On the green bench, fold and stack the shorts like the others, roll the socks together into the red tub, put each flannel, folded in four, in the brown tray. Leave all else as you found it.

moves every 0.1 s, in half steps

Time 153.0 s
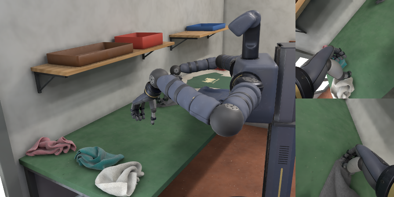C519 R514657684499600500406499465003t515539623i521558625m504558625r488559622l472558610e615599700 L495616518500600500565500424052t515487624i521420625m504420625r487419622l473417609e555587436

R493502496i499503499m500506500r500504500l500506500
R492502498t500488500i500508500m500509500r500508500l500508500
R492500498t500498500i500503500m500502500r500503500l501504500
R493500496t500496499i500508500m500507500r500508500l500509500
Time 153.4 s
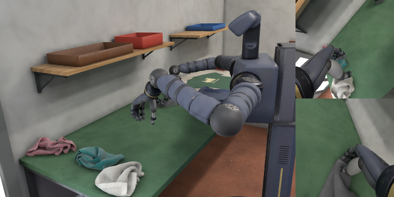C519 R513656683499600500406499465024t515526625i521566625m504566625r488566622l472567610e614600700 L495616518500600500565500424052t515487624i521420625m504420625r487419622l473417609e555587436

R493500496t500498500i500504500m500503500r500504500l500505500
R493502496t500493500i500508500m500507500r500508500l500508500
R493502496t500497500i500503500m500503500r500503500l500504500
R493502496t500493500i500507500m500507500r500507500l500507500
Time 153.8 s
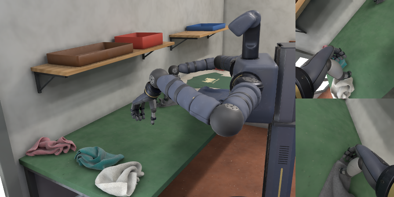C519 R511656683499600500406499465036t515521624i521572625m504572625r487573622l472575610e612600700 L495616518500600500565500424052t515487624i521420625m504420625r487419622l473417609e555587436

R493500496t500497500i500503500m500503500r500503500l500503500
R493500496t500492500i500507500m500507500r500507500l500507500
R492498498t501497500i500503500m500503500r500503500l500503499
R489490504t501493500i500507500m500507500r500507500l500507499
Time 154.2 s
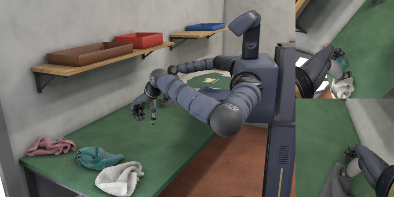C519 R510656682499600500406499465048t515515624i521579625m504578625r487579622l472581609e611600700 L495616518500600500565500424052t515487624i521420625m504420625r487419622l473417609e555587436

R486480509500496500500
R487476511500484498500t500496500
R492480510500472498500i500501500
R494488507500478498500
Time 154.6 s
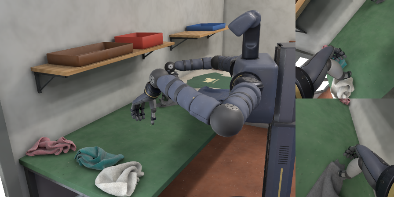C519 R508651685500600500412500453057t515511624i521583625m504583625r487583622l472585609e607600699 L495616518500600500565500424052t515487624i521420625m504420625r487419622l473417609e555587436

hold
hold
hold
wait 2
R500504500
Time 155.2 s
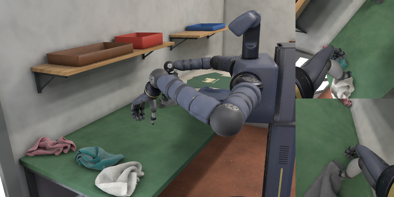C519 R508651685500600500412500452057t515511624i521583625m504583625r487583622l472585609e606601699 L495616518500600500565500424052t515487624i521420625m504420625r487419622l473417609e555587436

hold
hold
hold
R502512498500504498500t500498500i500501500m500502500r500501500l500501500
R505522497500508498500t500497500i500503500m500503500r500503500l501501501
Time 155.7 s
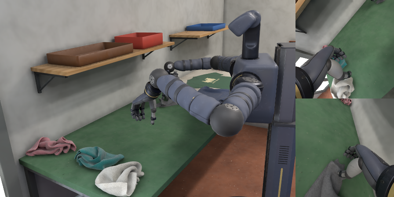C519 R508652685501600500412501453058t515510624i521583625m504584625r487584622l472586609e606601699 L495616518500600500565500424052t515487624i521420625m504420625r487419622l473417609e555587436

R505526495500510498500
R503524495500510498500t500497500i500503500m500503500r500503500
R505524495502510498500l500503500
R505522495502510498500
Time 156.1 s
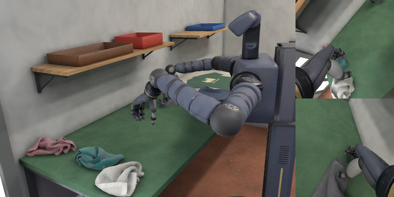C519 R509657684502600501408502460064t515507624i521587625m504587625r487587622l473589609e608601699 L495616518500600500565500424052t515487624i521420625m504420625r487419622l473417609e555587436

R503514497
hold
hold
hold
R498506500
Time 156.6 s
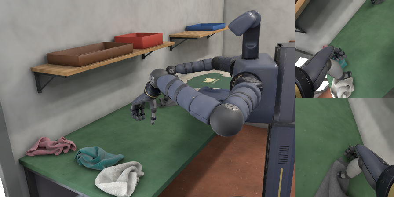C519 R510658684502600501408503462065t515507624i521587625m504587625r487587622l473588610e608602699 L495616518500600500565500424052t515487624i521420625m504420625r487419622l473417609e555587436

R498510500
R500514498
R500514498
R500512498
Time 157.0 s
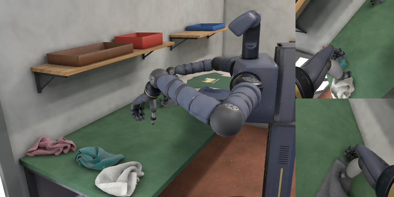C519 R510660684502600501408502462065t515507624i521587625m504587625r487587622l473588610e608602699 L495616518500600500565500424052t515487624i521420625m504420625r487419622l473417609e555587436

R498510500
R500510500
hold
R500510500
hold
Rt500504500i500498500m500499500r500494500l499495500
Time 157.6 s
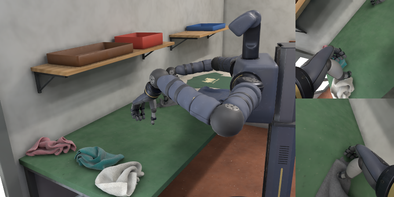C519 R509660684502600501408503462065t515506624i521587625m504587625r487587622l473588610e608603699 L495616518500600500565500424052t515487624i521420625m504420625r487419622l473417609e555587436

R504510501t501512500i500494500m500497500l499495500
R506510501t501524498i500488500m500494500l500497499
R506508501t503539492i499480498m500489499r500497500l500500498
R504510501t503537490i499481497m500488498r500495500l500498498
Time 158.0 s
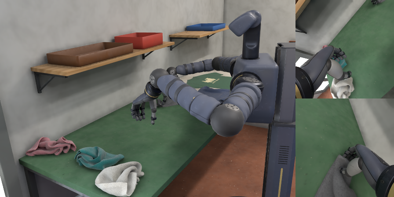C519 R511661684502600501408503462026t516533621i521571624m504579624r487581622l473581610e609602699 L495616518500600500565500424052t515487624i521420625m504420625r487419622l473417609e555587436

R503510503t500489501i500504500m500498500r500498500l499500499
R505506503t498474506i501509502m500499502r500497500l499498500
R507506504t498467506i501513502
R507508504t499480503i501502501m500496501r500496500l500496500
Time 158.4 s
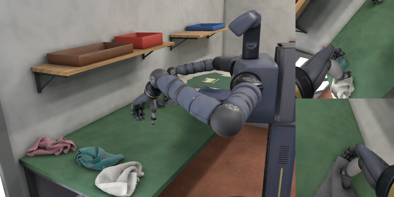C519 R511660685502600501408502462044t515517624i521578625m504576626r487577622l472579609e610602700 L495616518500600500565500424052t515487624i521420625m504420625r487419622l473417609e555587436

R507512504t499487501i500497500
R505512503t500503501i500495500m500495500r500495500l500496500
R508512502t500506500i500495500r500496500l500496500
R507510504t501513500i500494500m500495500r500495500l500495500
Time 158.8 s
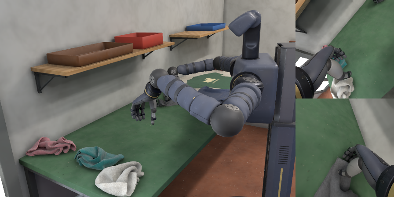C519 R513660685502600501408503462041t514516625i521572626m504571626r487572622l472574609e610602700 L495616518500600500565500424052t515487624i521420625m504420625r487419622l473417609e555587436

R507512504t501505499i500497499m500497499r500493500l500492500
R505512503t502517496i499491498m500494498r500492500l500492500
R504510501t500507499i500496500m500496500r500496500l500497500
R504510501t500510500m500496500r500497500l501497500
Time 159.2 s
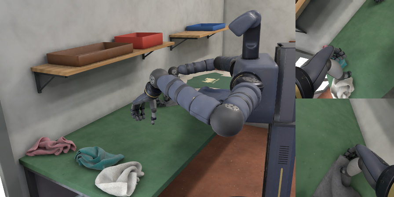C519 R514660686503600501408503462024t515526623i521565625m504565625r487565622l472567609e612602700 L495616518500600500565500424052t515487624i521420625m504420625r487419622l473417609e555587436

R504508501t500500501i500498501m500497501
R506510501t500507501i500496500m500495500r500496500l500495500
R506510501t500503500i500495500
R505510503t500503500i500495500m500495500r500494500l500495500
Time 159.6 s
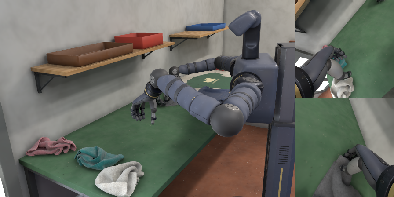C519 R515660686502600501408503462015t515531624i521561625m504561625r487561622l472562609e613601700 L495616518500600500565500424052t515487624i521420625m504420625r487419622l473417609e555587436

R505512503t500504500i500495500m500496500
R506512501i500495500m500495500r500494500l500494500
R506510501i500495500m500495500r500494500l500494500
R505512503t500504500i500494500m500495500r500494500l500494500
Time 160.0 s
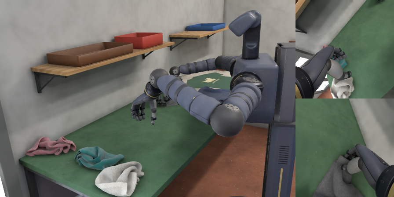C519 R516660686502600501408502462007t515534624i521557626m504556626r487555622l472557609e614601700 L495616518500600500565500424052t515487624i521420625m504420625r487419622l473417609e555587436

Ri500494500m500494500r500494500l500494500
R502510500t500504500i500493499m500494499r500494499l500494500
Rt500505500i500492498m500493499
Rt500505499m500496498
Rt502523491i498485494m501491496
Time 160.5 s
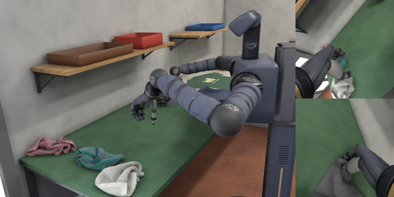C519 R516660687502600501408502462001t515535625i522552626m504552627r487548621l472549610e614601700 L495616518500600500565500424052t515487624i521420625m504420625r487419622l473417609e555587436

Rt505539480i497476489m501487493r500499500
Rt506545473i496472485m501484491
hold
hold
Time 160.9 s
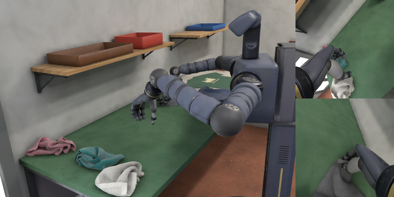C519 R516660687502600501408502462000t515538624i522552626m505551626r487547621l472549609e614601700 L495616518500600500565500424052t515487624i521420625m504420625r487419622l473417609e555587436

hold
R500498498t506543474
R499486496
R495474493
R496466491
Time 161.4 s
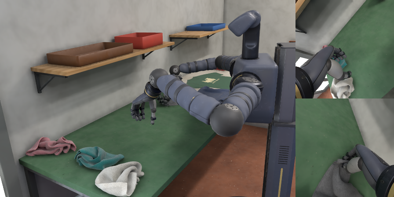C519 R516657686502600501408503462000t515539624i522552626m505550626r487547621l472549609e614600700 L495616519500600500565500424052t515487624i521420625m504420625r487419622l473417609e555587436

R497464487
R495464485
R494464480
R493462478
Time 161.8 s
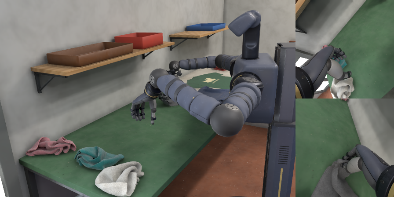C519 R515649683502600501408502462000t515539624i522552626m505550626r487547621l472549609e614599701 L495616518500600500565500424052t515487624i521420625m504420625r487419622l473417609e555587436

R494464474
R494466472
R496472470
R496476470
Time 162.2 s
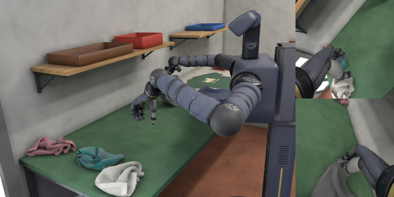C519 R514641677502600501408503462000t515539624i522552626m505550626r487547621l472549609e612598700 L495616518500600500565500424052t515487624i521420625m504420625r487419622l473417609e555587436

R496478472
R495482474
R496490483
hold
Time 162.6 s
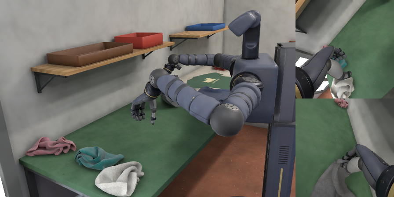C519 R513637672502600501408502462000t515539624i522552626m505550626r487547621l472549609e611597700 L495616518500600500565500424052t515487624i521420625m504420625r487419622l473417609e555587436

R500502500
hold
hold
hold
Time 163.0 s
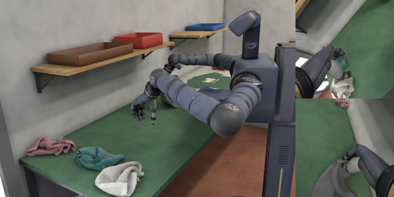C519 R513637672502600501408502462000t515539624i522552626m505550626r487547621l472549609e611597700 L495616518500600500565500424052t515487624i521420625m504420625r487419622l473417609e555587436

R489498483500502500500
R481492467500506500500
R479488456500506500500
R479486456500506502500
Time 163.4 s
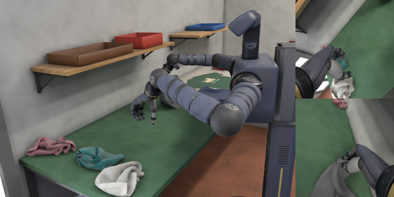C519 R511636668502600501407502464000t515539624i522552626m505550626r487547621l472549609e607597700 L495616519500600500565500424052t515487624i521420625m504420625r487419622l473417609e555587436

R481484457500506502500e472488496
R481484457500508502500
R481482457500508502500
R483480455500506500500
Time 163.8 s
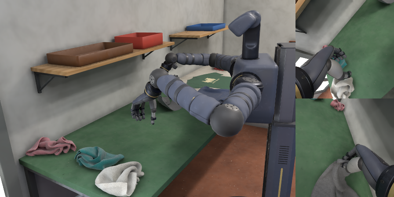C519 R506632658501600500405501470000t515539624i522552626m505550626r487547621l472549609e601596698 L495616518500600500565500424052t515487624i521420625m504420625r487419622l473417609e555587436

R485476456500508500500
R486474454500508502500
R488472454500508502500
R488470452500510500500
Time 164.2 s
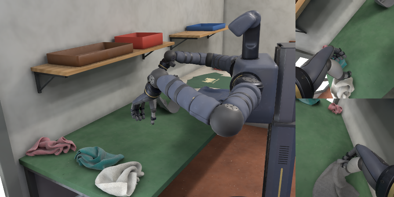C519 R504626648500600500403500475000t515539624i522552626m505550626r487547621l472549609e593595696 L495616518500600500565500424052t515487624i521420625m504420625r487419622l473417609e555587436

R491466449500512500500
R492462445500512500500
R495456441500512500500
R497452442500512500500
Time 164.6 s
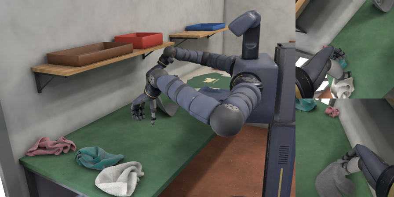C519 R502617637500600500401500484000t515539624i522552626m505550626r487547621l472549609e584591693 L495616518500600500565500424052t515487624i521420625m504420625r487419622l473417609e555587436

R502450445500512500500
R507448448500514500500e464456478
R514446456500514500500e470456479
R518446465500512500500e476458480
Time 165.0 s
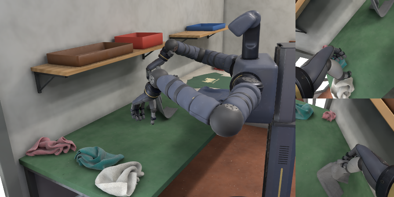C519 R503605626500600500400500494000t515539624i522552626m505550626r487547621l472549609e576584688 L495616518500600500565500424052t515487624i521420625m504420625r487419622l473417609e555587436

R525446473500512502500
R529444480499514504500
R533444483501514504500
R535444483501512504500
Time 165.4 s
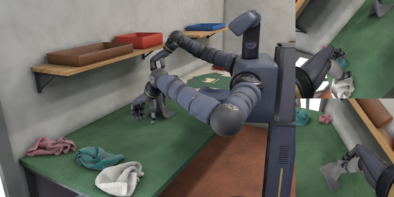C519 R509593622497600500400497504000t515539624i522552626m505550626r487547621l472549610e574577685 L495616518500600500565500424052t515487624i521420625m504420625r487419622l473417609e555587436

R535444483501512504500
R534444485502512502500
R532446487502512502500
R529448488501512504500e503452484
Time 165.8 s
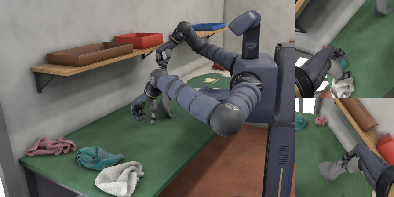C519 R517581619494600501401494513000t514539624i522552626m505550626r487547621l472549610e574569683 L495616518500600500565500424052t515487624i521420625m504420625r487419622l473417609e555587436

R529450490499510504500e515446489
R528450494499510504500e523442491
R525454497502508502500e526442492
R523456499502506502500e530446492
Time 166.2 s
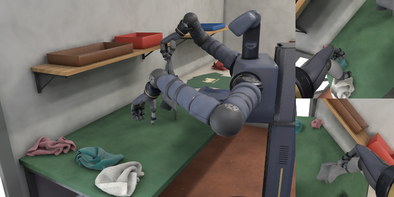C519 R523570617491600501402491520000t514539624i522552626m505550626r487547621l472549610e578558681 L495616518500600500565500424052t515487624i521420625m504420625r487419622l473417609e555587436

R522458501502504502500e534450493
R522460503501504504500e534456495
R521462507501504504500e530466496
R523462507e530468494
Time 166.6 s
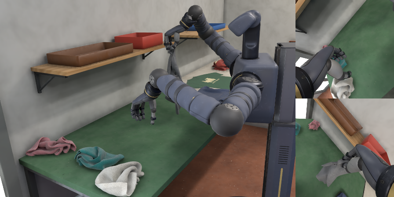C519 R527562618489599502403488522000t514539624i522552626m505550626r487547621l472549609e585549680 L495616518500600500565500424052t515487624i521420625m504420625r487419622l473417609e555587436

R521464509502504502500e534468495
R519466508e528472496
R511480505500502502500
R504494501
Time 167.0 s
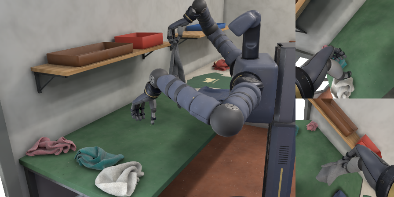C519 R531554620487599503404487525000t514539624i522552626m505550626r487547621l472549610e590545680 L495616518500600500565500424052t515487624i521420625m504420625r487419622l473417609e555587436

hold
hold
hold
hold
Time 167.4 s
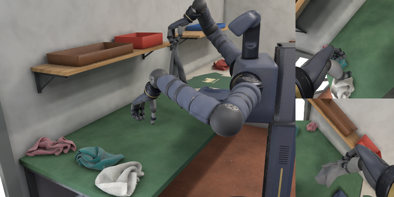C519 R531554620487599503404486525000t514539624i522552626m505550626r487547621l472549610e590545680 L495616518500600500565500424052t515487624i521420625m504420625r487419622l473417609e555587436

hold
R498502498
hold
hold
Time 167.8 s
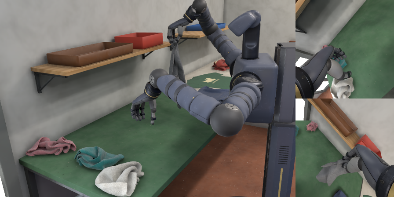C519 R531554620487599503404487525000t514539624i522552626m505550626r487547621l472549610e590545680 L495616518500600500565500424052t515487624i521420625m504420625r487419622l473417609e555587436

hold
hold
B499500500
B498500500
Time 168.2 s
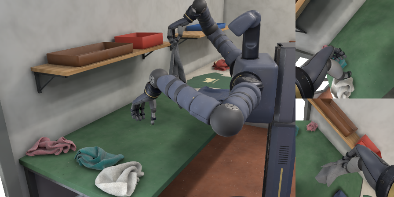C519 R531554620487599503404487525000t514539624i522552626m505550626r487547621l472549610e590545680 L495616518500600500565500424052t515487624i521420625m504420625r487419622l473417609e555587436

B496500500
B495500500
B493500500
B492500500
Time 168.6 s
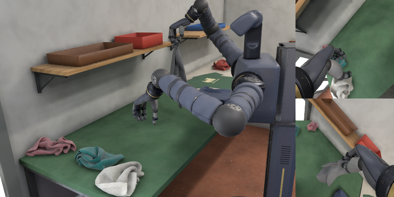C519 R533554619487599503404487525000t514539624i522552626m505550626r487547621l472549610e592545679 L497616518500600500565500424052t515487624i521420625m504420625r487419622l473417609e557587436

B491500500
B490500500
B490500500
B490500500
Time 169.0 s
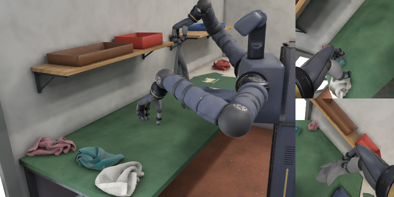C519 R537554618487599503404486525000t514539624i522552626m505550626r487547621l472549610e596545678 L501616517500600500565500424052t515487624i521420625m504420625r487419622l473417609e561587435

B489500500
R498502500 B489500500
B491500500
B492500500
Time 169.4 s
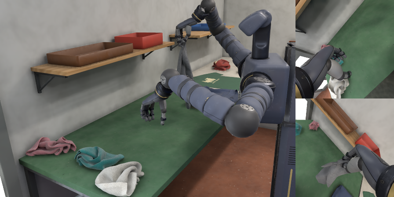C519 R542553617487599503404486525000t514539624i522552626m505550626r487547621l472549610e600545677 L505616516500600500565500424052t515487624i521420625m504420625r487419622l473417609e565587434

B492500501
B493500501
B495500500
B497500500
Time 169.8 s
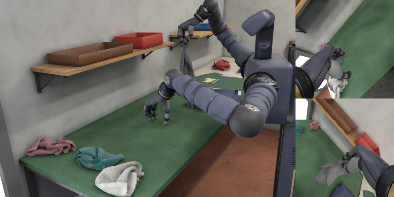C519 R544553616487599503404486525000t514539624i522552626m505550626r487547621l472549610e603545677 L508616515500600500565500424052t515487624i521420625m504420625r487419622l473417609e568587433

hold
hold
B498500500
B497500500
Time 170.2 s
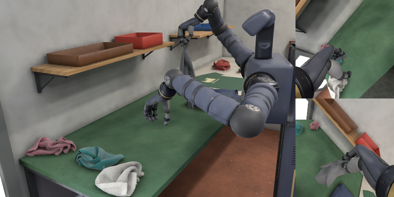C519 R544554616487599503404487525000t514539624i522552626m505550626r487547621l472549610e603545676 L508616515500600500565500424052t515487624i521420625m504420625r487419622l473417609e569587433

B495500500
B494500500
B493500500
B492500500
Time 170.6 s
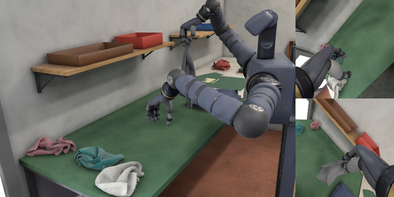C519 R547554616487599503404486525000t514539624i522552626m505550626r487547621l472549610e606545676 L511616514500600500565500424052t515487624i521420625m504420625r487419622l473417609e571587432

B491500500
B490500500
B490500500
B490500500
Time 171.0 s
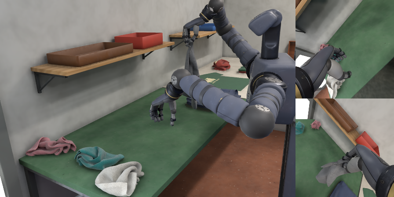C519 R551554615487599503404486525000t514539624i522552626m505550626r487547621l472549610e610545675 L515616513500600500565500424052t515487624i521420625m504420625r487419622l473417609e575587431

B490500500
B490500500
B490500500
B490500500
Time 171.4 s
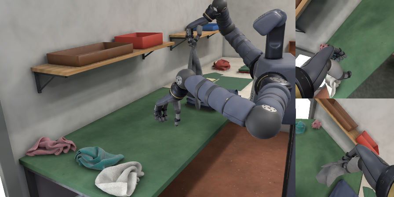C519 R555554613487599503404486525000t514539624i522552626m505550626r487547621l472549610e614545674 L519616512500600500565500424052t515487624i521420625m504420625r487419622l473417609e579587430

B491500500
B493500500
B494500500
B495500500
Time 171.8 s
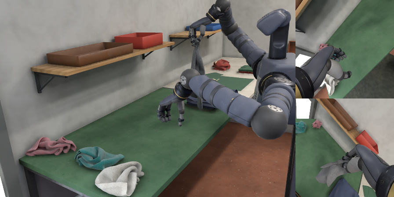C519 R558554613487599503404486525000t514539624i522552626m505550626r487547621l472549610e617545673 L522616511500600500565500424052t515487624i521420625m504420625r487419622l473417609e583587429

B496500500
hold
B499500500
B498500500
